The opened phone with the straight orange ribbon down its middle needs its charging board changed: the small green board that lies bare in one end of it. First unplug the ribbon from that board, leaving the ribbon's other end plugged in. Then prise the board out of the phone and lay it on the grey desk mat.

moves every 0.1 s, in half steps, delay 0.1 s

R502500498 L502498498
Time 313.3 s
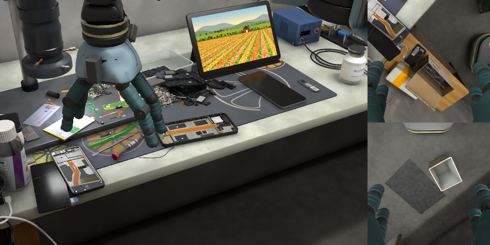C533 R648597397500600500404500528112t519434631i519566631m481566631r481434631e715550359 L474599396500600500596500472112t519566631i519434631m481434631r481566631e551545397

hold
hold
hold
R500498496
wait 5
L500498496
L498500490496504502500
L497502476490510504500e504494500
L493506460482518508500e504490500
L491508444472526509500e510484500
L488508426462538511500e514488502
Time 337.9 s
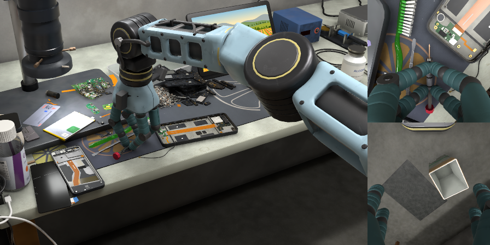C533 R649628397500600500404500528112t519434631i519566631m481566631r481434631e714580359 L476638446494600504583507445000t519506631i519497630m481493631r481509631e534575390

L502484496m500506497
Lt500495498i500507497m500506497r500495498
Lt500494497i500509496m500507497r500494497
Lt500493497i500511495m500509496r500492497
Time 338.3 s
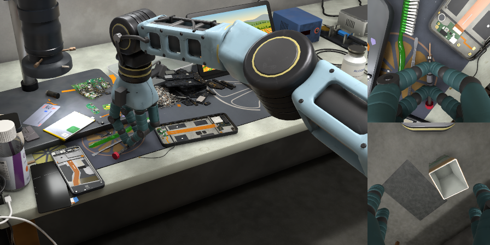C533 R649628397500600500404500528112t519434631i519566631m481566631r481434631e715580359 L475636445494600504583507445000t519507631i519496631m481495630r481506630e534574390

Lt500491496i500512494m500510495r500490496
Li500513493m500512494r500489495
Lt500493497i500510495m500509496r500492496
L500490494t500495497i500508496m500507497r500494497
L498478488500500498500t500500499i500500499m500500499r500500499e488488494
L496474486t500506499i500492500m500493500r500506500
L498480486498500498500t500508500i500489501m500490501r500508501
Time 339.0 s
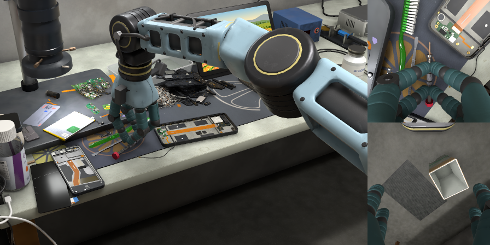C533 R649628397500600500404500528112t519434631i519566631m481566631r481434631e715580359 L475634445494600504583507445000t519508631i519495630m481494630r481508630e533572389

Lm500492501
Lt500503501r500504501
Li500498500
Lt500499500
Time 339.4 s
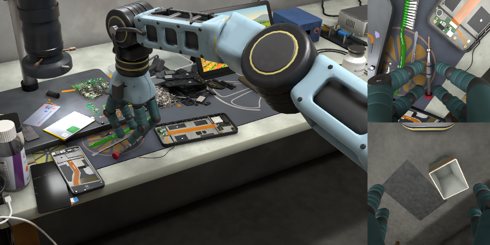C533 R649628397500600500404500528112t519434631i519566631m481566631r481434631e715580359 L475633444495600503583506445014t519515631i519485631m481485631r481514631e533572389

hold
Lt500506502i500493502m500493502r500507502
Lt500523505i500477505m500477505r500524505
Lt500539502i500460502m500460502r500541502
Lt500541498i500456498m500456498r500544498
Lt500530495
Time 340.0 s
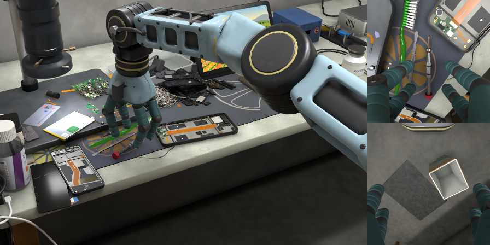C533 R649628397500600500404500528112t519434631i519566631m481566631r481434631e715580359 L475633444495600503583506445069t518544635i519459636m481459636r481542636e533572389

L502496498i500482496m500482496r500517496
hold
Lr500503499
L502498496t500495500i500505499m500505499r500495499
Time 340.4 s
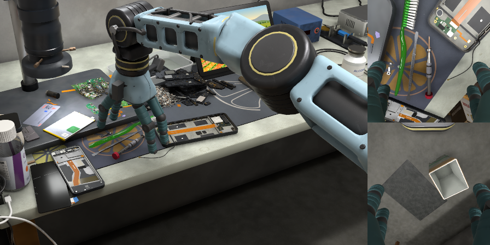C533 R649628397500600500404500528112t519434631i519566631m481566631r481434631e715580359 L475633444495600503583506445112t518566631i519435632m481435632r481565631e532572389

Lt500487500i500511499m500511499r500489499
Li500511500m500511500r500489500
Lt500489500i500511500m500511500r500488500
Lt500488498i500511500m500512500r500488500
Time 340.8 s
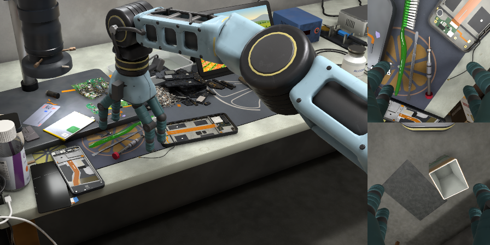C533 R649628397500600500404500528112t519434631i519566631m481566631r481434631e715580359 L475633444495600503583506445093t519554631i519445631m481445631r481555631e532572389

Lt500488493i500511498m500511498r500488496
Lt500488488i500511492m500511492r500489490
Lt500494491i500511488m500509490r500493492
Lt500497494i500506491m500505491r500495491
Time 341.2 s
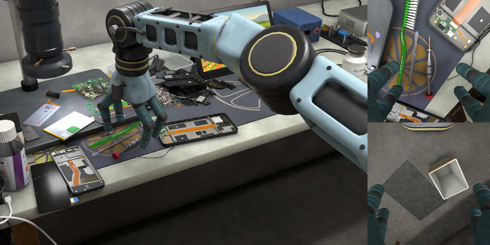C533 R649628397500600500404500528112t519434631i519566631m481566631r481434631e715580359 L475633444495600503583506445065t519538622i519458628m481458628r481541626e532572389

Lt500499500i500502500m500502500r500498500
Lt500495498i500506501m500507500r500492498
Lt500489491i500511489m500512489r500489490
Lt500489490i500511487m500511487r500489488
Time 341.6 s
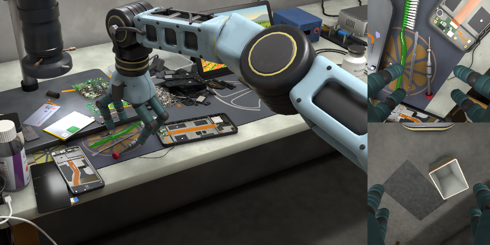C533 R649628397500600500404500528112t519434631i519566631m481566631r481434631e715580359 L475633444495600503583506445054t519534619i519464623m481464623r481535622e532572389

Lt500491492m500507489r500493490
Lt500492496i500507493m500506493r500493494
Lt500490499i500508497m500508497r500492497
Lt500495499i500509498m500509498r500491498
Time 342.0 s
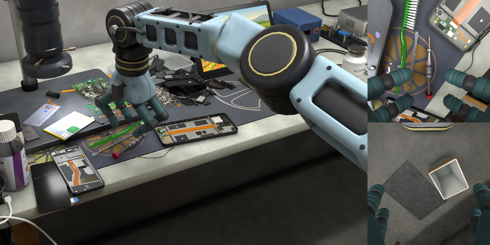C533 R649628397500600500404500528112t519434631i519566631m481566631r481434631e715580359 L475633444495600503583506445030t519522609i519476610m481475610r481524610e532572389

Lt500495500i500506499m500506499r500494499
Lt500496500i500505500m500506500r500495500
Lt500499500i500502499m500502499r500498499
Lt500496497i500507496m500507496r500493496
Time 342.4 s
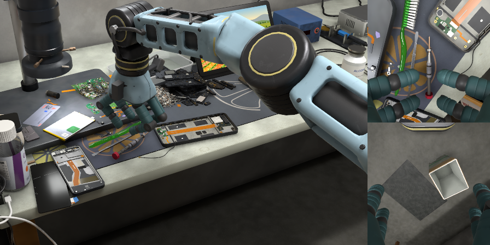C533 R649628397500600500404500528112t519434631i519566631m481566631r481434631e715580359 L475633444495600503583506445016t519515609i519483609m481483609r481516609e532572389

Lt500498499i500502499m500502499r500498499
L502500496t500496498i500506497m500506497r500494497
L500506498502500500500t500501502i500498502m500499502r500502502
L500516498i500499502m500499502r500501502
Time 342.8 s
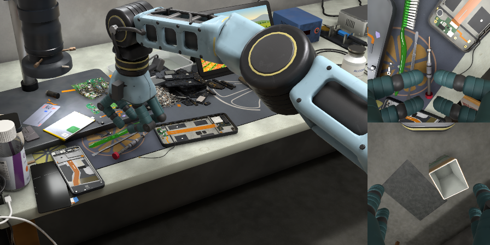C533 R649628397500600500404500528112t519434631i519566631m481566631r481434631e715580359 L475633444495600503583506445008t519512607i519488607m481488607r481512607e532572389

L500524498502498500500
L500530498
L502532496
L502530496
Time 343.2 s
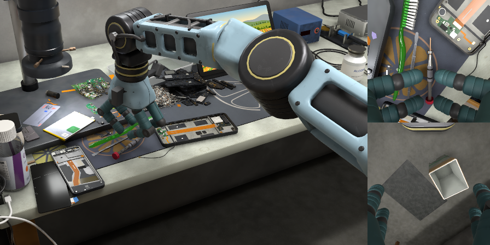C533 R649628397500600500404500528112t519434631i519566631m481566631r481434631e715580359 L474637444495600503584506446012t519514609i519486609m481486609r481514609e532575389

L502528498
L502524498
L502520496
L502514496
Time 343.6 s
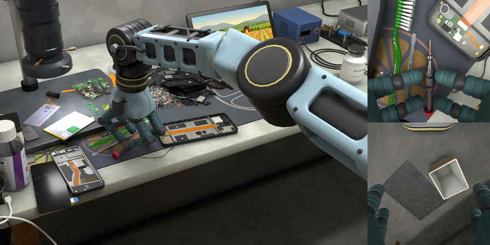C533 R649628397500600500404500528112t519434631i519566631m481566631r481434631e715580359 L474642444495600503584506446012t519514609i519486609m481486609r481514609e531578389

hold
hold
hold
hold
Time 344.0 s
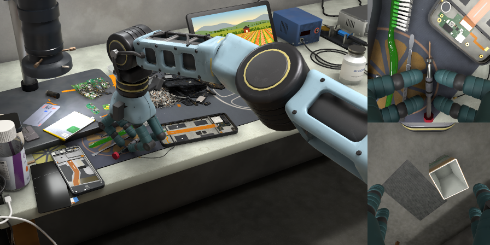C533 R649628397500600500404500528112t519434631i519566631m481566631r481434631e715580359 L474643444495600503584506446012t519514609i519486609m481486609r481514609e531578389

L502504496
L504508496
L504508496
hold
hold
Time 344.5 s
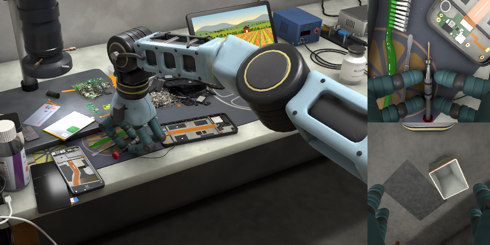C533 R649628397500600500404500528112t519434631i519566631m481566631r481434631e715580359 L474644444495600504584506446011t519513608i519486609m481486609r481513608e532579389

Lt500496501i500505500m500505500r500496501
hold
Lt500496501i500505500m500505500r500496501
L500502498t500496501i500505500m500505500r500496501
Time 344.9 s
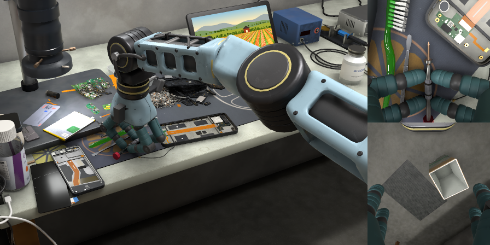C533 R649628397500600500404500528112t519434631i519566631m481566631r481434631e714580359 L475644444495600504584506446003t519509609i519490609m481490609r481509608e532579389

Lt500499499i500503498m500503498r500498499
Lt500495495i500509492m500509492r500491493
Lt500491492i500515486m500515486r500485487
Lt500490491i500516485m500516485r500484485
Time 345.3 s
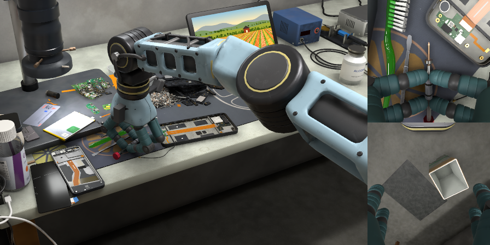C533 R649628397500600500404500528112t519434631i519566631m481566631r481434631e714580359 L475644444495600504584506446000t519506606i519494606m481493607r481507607e531579389

Lt500492494i500512491m500514488r500486489
Li500513489m500512491
hold
Lt500492493
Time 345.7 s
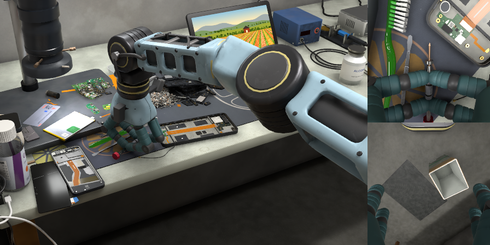C533 R649628397500600500404500528112t519434631i519566631m481566631r481434631e714580359 L475644444495600503584506446000t519507607i519494607m481494606r481506606e531579389

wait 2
L500498496
L500494496
L500488496
L502482496
L504474496
L504470496
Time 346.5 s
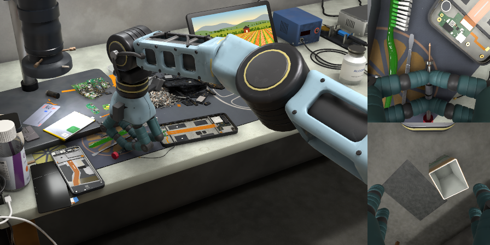C533 R648628397500600500404500528112t519434631i519566631m481566631r481434631e715580359 L474643444495600503584506446000t519507607i519494607m481494606r481506606e532577389

L504474496
L502484496
hold
hold
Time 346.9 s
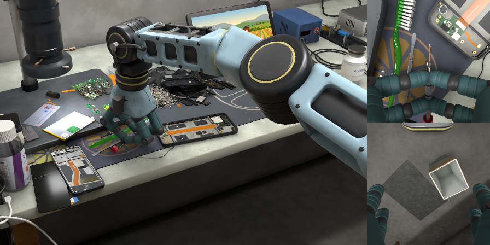C533 R649628397500600500404500528112t519434631i519566631m481566631r481434631e715580359 L474640444495600504584506446000t519506607i519494607m481494607r481506606e532576389

hold
L506496502502516502500
L508494508504532502500
L510492514506544504500
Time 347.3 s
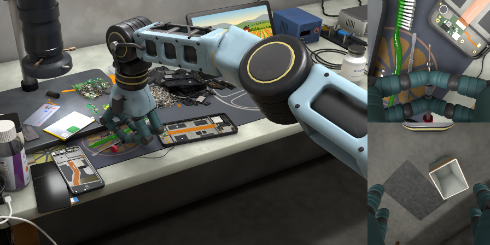C533 R649628397500600500404500528112t519434631i519566631m481566631r481434631e715580359 L475639445495600504582507443000t519506607i519494607m481494607r481506606e533575390

L510490516508548506500e510480504
L512492516508548508500
L512490518508550508500
L512492516508550508500
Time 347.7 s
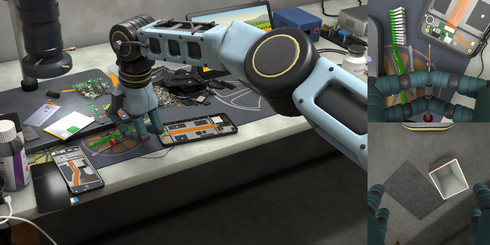C533 R649628397500600500404500528112t519434631i519566631m481566631r481434631e715580359 L476638448493599510564512424000t519506607i519494607m481494607r481506606e535572390

L512492516506550510500
L512492516506548510500
L512492516506548512500
L510492516506548512500
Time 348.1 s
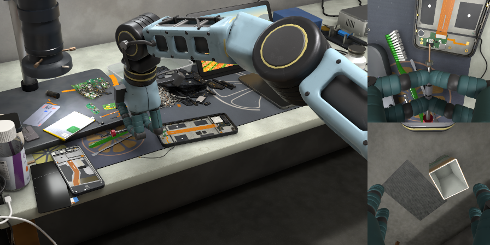C533 R649628397500600500404500528112t519434631i519566631m481566631r481434631e715580359 L477638451492599515540517410000t519506607i519494607m481494607r481506606e538569391

L510492516506548512500
L510492516506548512500
L512494516506548512500
L512494518506548514500
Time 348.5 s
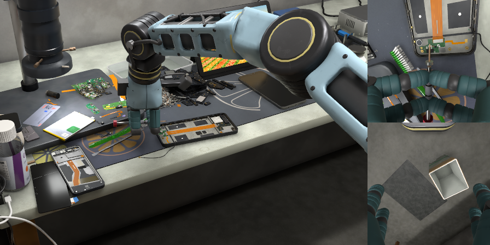C533 R649628397500600500404500528112t519434631i519566631m481566631r481434631e715580359 L478637454490597520513522403000t519506607i519494607m481494607r481506606e540567392

L512494516506548514500
L510494516506548516500
L510494516506548516500
L510494516506548516500
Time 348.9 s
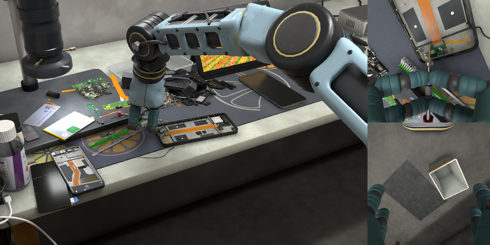C533 R649628397500600500404500528112t519434631i519566631m481566631r481434631e715580359 L480636458489596526485525404000t519506607i519494607m481494607r481506606e541565392

L510494516506546518500
L512496516506546518500e514500506
L512496516504546520500t500491492m500512491r500487488e512500506
L510496516504546520500
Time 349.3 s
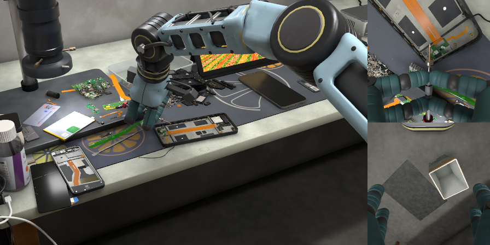C533 R649628397500600500404500528112t519434631i519566631m481566631r481434631e715580359 L481636461487594532458524412000t519506607i519494607m481494607r481506606e543564393

L510496518504546520500
L510496516504546520500
L510496516504546522500
L512496516504544522500
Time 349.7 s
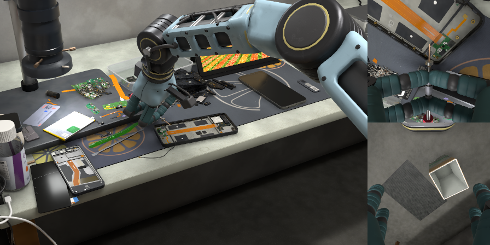C533 R649628397500600500404500528112t519434631i519566631m481566631r481434631e715580359 L483636464486592537435520427000t519506607i519494607m481494607r481506607e544563393

L510496518504544522500e508502502
L510498516503544524500e508504506
L510498518503544524500
L512498516501544526500
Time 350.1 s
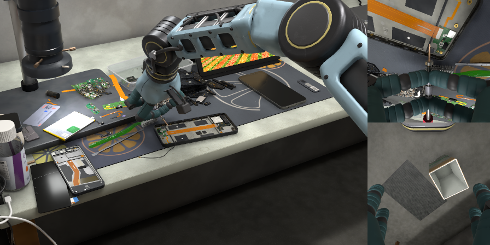C533 R649628397500600500404500528112t519434631i519566631m481566631r481434631e715580359 L484636467484589543417511446000t519506607i519494607m481494607r481506607e545562393

L510496516501540524500e510506506
L508496510502530518500e508508506
hold
hold
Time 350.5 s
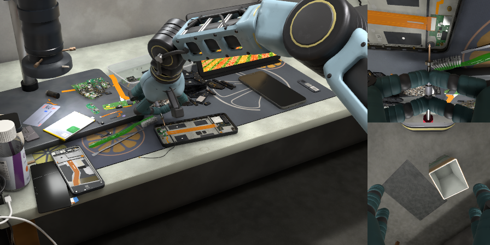C533 R649628397500600500404500528112t519434631i519566631m481566631r481434631e715580359 L485635470483587547407501464000t519506607i519494607m481494607r481506607e547563394

hold
hold
L504504496
L504512496
L504516496
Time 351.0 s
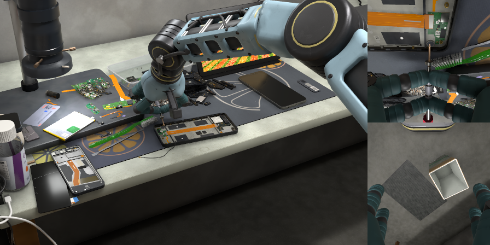C533 R649628397500600500404500528112t519434631i519566631m481566631r481434631e715580359 L485636470483586547406500466000t519506607i519494607m481494607r481506607e547563394

L504514496
hold
hold
hold
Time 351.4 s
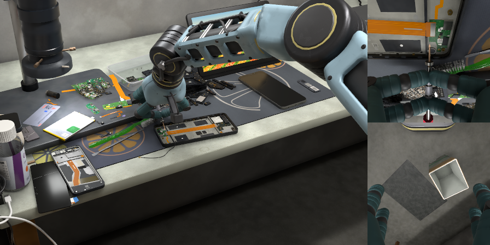C533 R649628397500600500404500528112t519434631i519566631m481566631r481434631e715580359 L486638470483586547406500466000t519506607i519494607m481494607r481506607e547564394

L500500498i500512490m500512492r500487487
hold
hold
L502502498
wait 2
L502502498
Lm500512491r500486485
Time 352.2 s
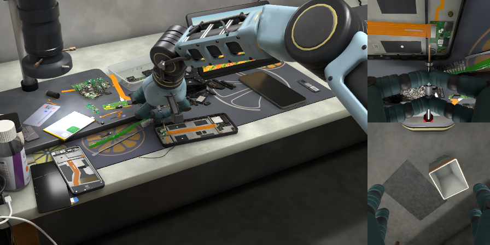C533 R649628397500600500404500528112t519434631i519566631m481566631r481434631e714580359 L486638470483587547406500466000t518506606i519494607m481494607r481506607e547564394

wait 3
L504500498
L504500496
L504500494
L504502494498500500500
L502504492496500498500
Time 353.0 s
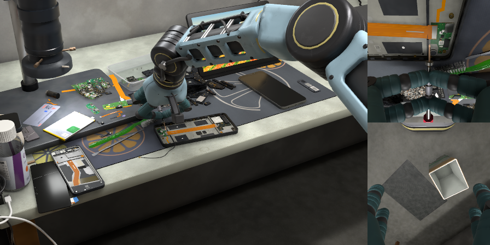C533 R649628397500600500404500528112t519434631i519566631m481566631r481434631e714580359 L486638470483587547406500466000t518506606i519494607m481494607r481506607e548563394

L502504492494500498500
L502506492494498496500
L502504494494500498500
hold
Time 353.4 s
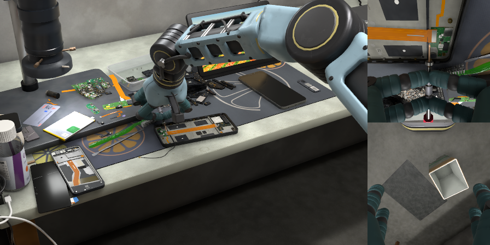C533 R649628397500600500404500528112t519434631i519566631m481566631r481434631e715580359 L487639469484589543406500466000t518506606i519494607m481494607r481506607e547565394

hold
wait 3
L502502496
L502504494500498500500
Li500512491r500486484
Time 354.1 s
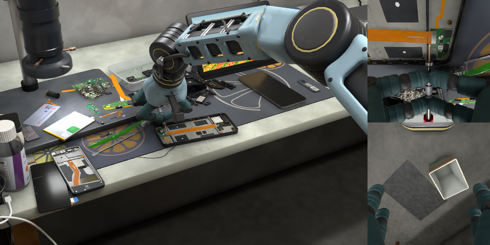C533 R649628397500600500404500528112t519434631i519566631m481566631r481434631e714580359 L487639468485589542406500466000t518506606i519494607m481494607r481506607e547565394

L502506494
L502506494500500498500
L502506494498500498500
L502506492
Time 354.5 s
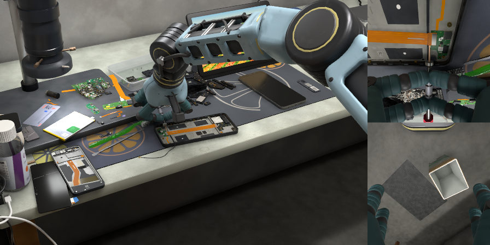C533 R649628397500600500404500528112t519434631i519566631m481566631r481434631e714580359 L487639468485590541406500466000t518506606i519494607m481494607r481506607e547566394

hold
L504506492500500500500
hold
hold
hold
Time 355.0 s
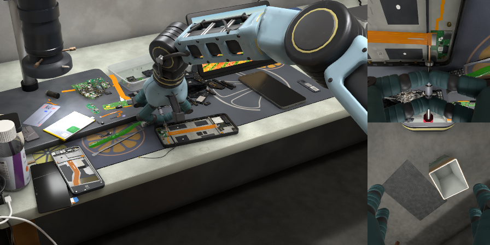C533 R649628397500600500404500528112t519434631i519566631m481566631r481434631e714580359 L487639468486591540406500466000t518506606i519494607m481494607r481506607e547566395

L502502494508500502500
L502500494512500504500
L502498492518500506500i500511492r500486483
L502498492520500506500
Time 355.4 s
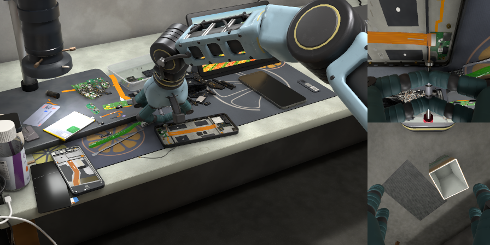C533 R649628397500600500404500528112t519434631i519566631m481566631r481434631e714580359 L487639467485589543406500466000t518506606i519494606m481494607r481506607e548563394

L502498492520498506500
L502498492520498506500
L502498492520498508500e486462482
L502498492520500508500
